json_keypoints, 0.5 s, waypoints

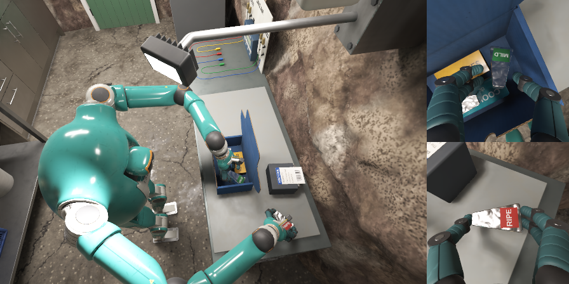R 666 -279 55, 56 31 -77, 49 -87 0, 80, tips 0 -51 146, 12 46 147, -12 46 147. L 506 -48 78, 28 -19 -94, -54 -84 1, 50, tips 0 34 146, 12 -33 147, -12 -33 147. Base. Camera 392 -425 1005, 5 51 -86, 99 -15 -3
{"right": {"points": [598.6, -315.9, 146.8, 641.4, -234.7, 54.5, 690.4, -322.3, 54.9], "thumb": [0.0, -51.4, 146.2], "index": [11.5, 46.3, 146.8], "middle": [-11.5, 45.9, 146.7]}, "left": {"points": [472.6, -25.4, 190.7, 487.6, -77.9, 78.2, 525.3, -19.0, 77.5], "thumb": [0.0, 34.4, 145.6], "index": [11.5, -32.6, 146.7], "middle": [-11.5, -32.7, 146.7]}, "base": [0.0, 0.0, 0.000]}

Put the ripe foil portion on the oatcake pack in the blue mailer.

{"right": {"points": [510.0, -269.4, 206.3, 562.5, -199.6, 114.0, 597.4, -275.5, 114.3], "thumb": [0.0, -41.6, 146.1], "index": [11.5, 38.8, 146.8], "middle": [-11.5, 37.2, 146.4]}, "left": {"points": [475.5, 25.3, 238.4, 496.6, -23.2, 127.0, 527.9, 23.9, 126.8], "thumb": [0.0, 26.2, 145.6], "index": [11.5, -25.3, 146.8], "middle": [-11.5, -25.4, 146.7]}}
